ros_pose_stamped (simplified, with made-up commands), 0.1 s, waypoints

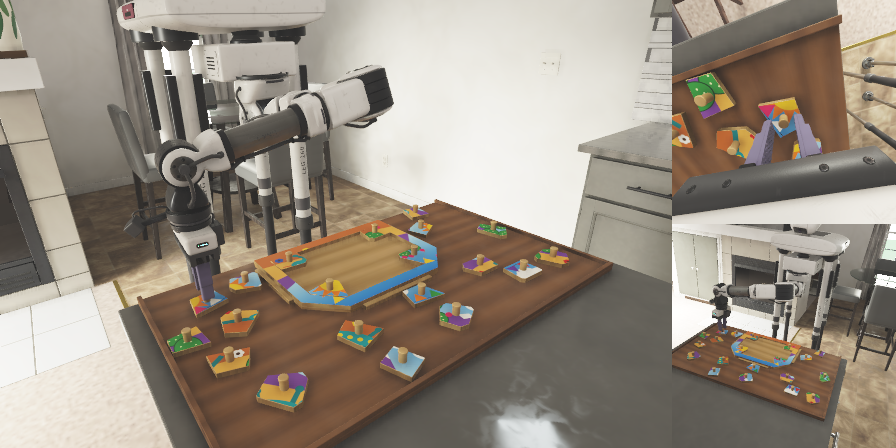R 581 -307 961, -1 1 -100, -100 6 1, 29. Base. Camera 1248 -471 1358, -76 51 -40, 57 82 -4
pose: {position: {x: 0.5805, y: -0.3074, z: 0.9610}, orientation: {x: -0.684, y: 0.730, z: 0.007, w: 0.003}}
gripper: {position: 0.0288}
base: {forward: 0.0000, left: 0.0000, turn_left: 0.000}

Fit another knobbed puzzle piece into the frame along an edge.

pose: {position: {x: 0.5805, y: -0.3074, z: 0.9506}, orientation: {x: -0.684, y: 0.730, z: 0.005, w: -0.001}}
gripper: {position: 0.0078}
base: {forward: 0.0004, left: 0.0007, turn_left: -0.001}
